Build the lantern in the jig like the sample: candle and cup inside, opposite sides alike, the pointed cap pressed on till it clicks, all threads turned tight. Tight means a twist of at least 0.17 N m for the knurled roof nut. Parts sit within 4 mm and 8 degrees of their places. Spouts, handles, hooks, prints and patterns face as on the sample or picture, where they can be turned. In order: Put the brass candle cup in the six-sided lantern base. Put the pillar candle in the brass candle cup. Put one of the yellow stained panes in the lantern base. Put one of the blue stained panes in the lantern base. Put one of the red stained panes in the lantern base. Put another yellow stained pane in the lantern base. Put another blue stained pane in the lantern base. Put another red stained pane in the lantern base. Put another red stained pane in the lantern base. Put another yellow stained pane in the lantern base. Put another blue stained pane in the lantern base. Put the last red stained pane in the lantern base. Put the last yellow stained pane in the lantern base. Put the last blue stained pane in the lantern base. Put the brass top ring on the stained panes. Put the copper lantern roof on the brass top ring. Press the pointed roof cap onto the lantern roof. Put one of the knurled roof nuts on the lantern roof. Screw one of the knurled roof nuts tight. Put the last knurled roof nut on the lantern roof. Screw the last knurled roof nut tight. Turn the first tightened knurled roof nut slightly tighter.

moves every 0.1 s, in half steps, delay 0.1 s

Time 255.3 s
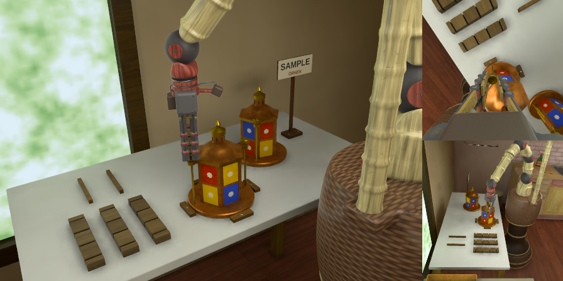C525 R481614483500600500511500599022e553470459

R507496500498618501500
R507496500498618501500
R507496500500618500500
R506496498500618500500
R506496498500618500500
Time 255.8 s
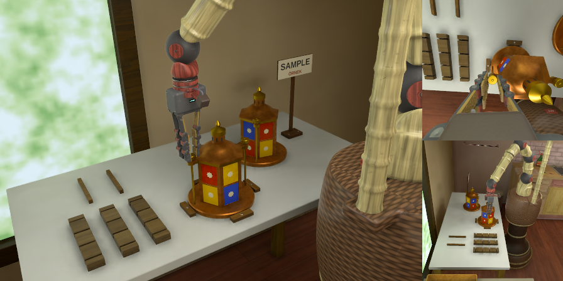C525 R481614483500600500591500542022e553470459

R506496498500618500500
R506496498500618500500
R506496498498618501500
R506496498498618501500
R505496496500618500500
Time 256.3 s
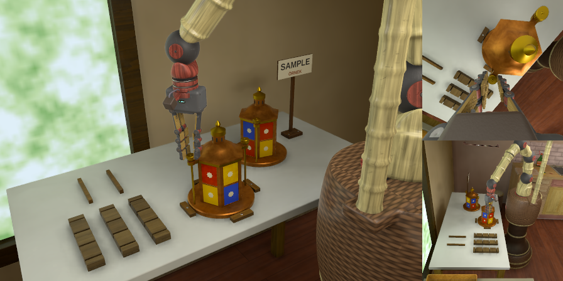C525 R482614483500600500583500444022e553470459

R503496498500618500510
R503496498500618500500
R503496498500612500500
R503496498500572500500
R503496498500530500500
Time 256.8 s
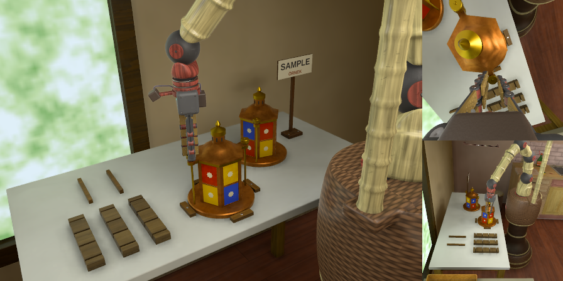C525 R482614483500600500498500400023e553470459

hold
R503496500
hold
hold
hold
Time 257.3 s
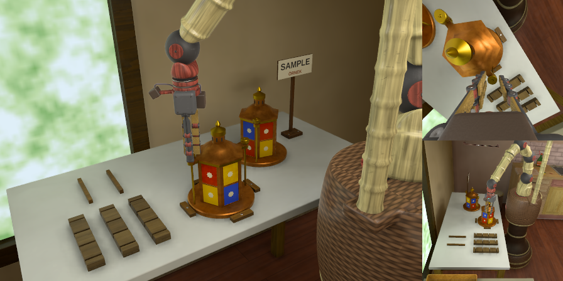C525 R482614483500600500493500400032e553470459

R502496499500454500500
R503496500500408500500
R503496500500384500500
R504498499500384500500
R504498499500382500500
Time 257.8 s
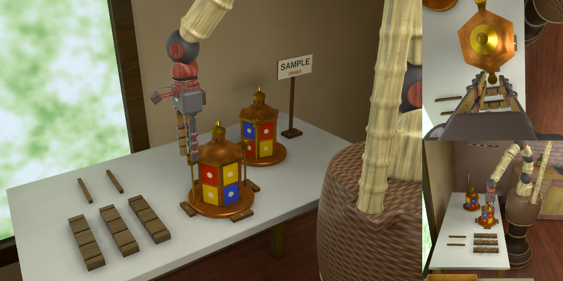C525 R482614483500600500567500426032e553470459

R504496499500382500500
R503496500500382500500
R503496500500384500500
R503496500500384500500
R503496500500382500500
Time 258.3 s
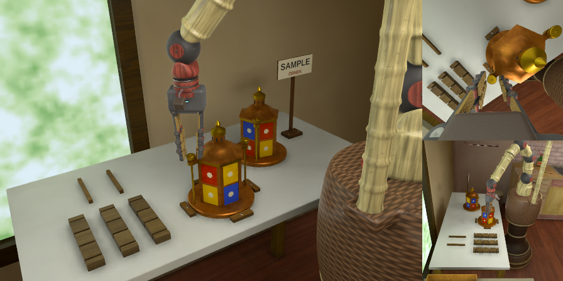C525 R482614483500600500600500510032e553470459

R502496499502382499500
R502498499502384499500
R502496499500384500500
R503496500500382500500
R503496500500382500500
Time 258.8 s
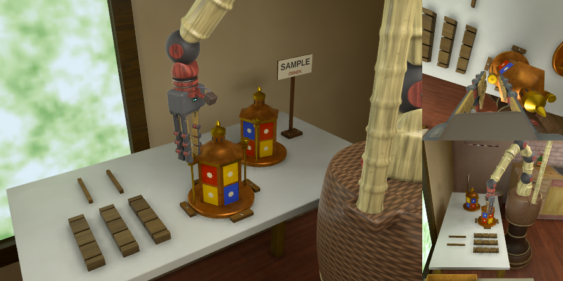C525 R482613483500600500543500590032e553470459

R503498500502382499500
R502498499502384499500
R502496499500384500500
R503496498500382500500
R504496499500382500500
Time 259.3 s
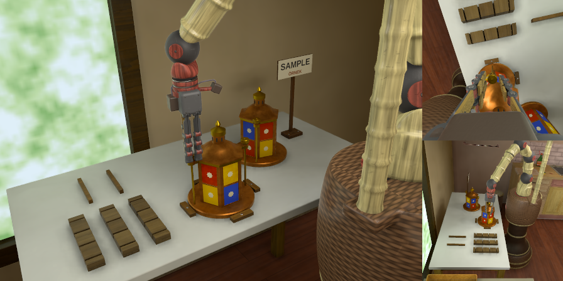C525 R482614483500600500445500583032e553470459

R503496498500382500500
R502496499500384500500
R502496499502384499500
R502496499502382499500
R502496499500382500500
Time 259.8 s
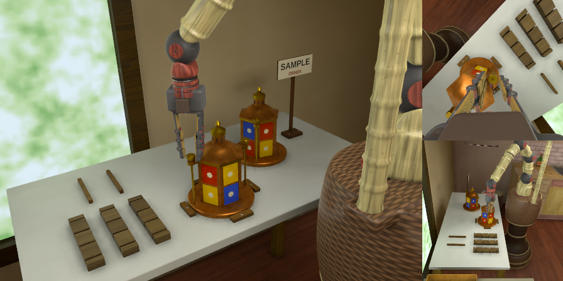C525 R481613483500600500400500496032e552470459

R504496499500382500484
R504496499500384500500
R504496499500390500500
R502498499500428500500
hold
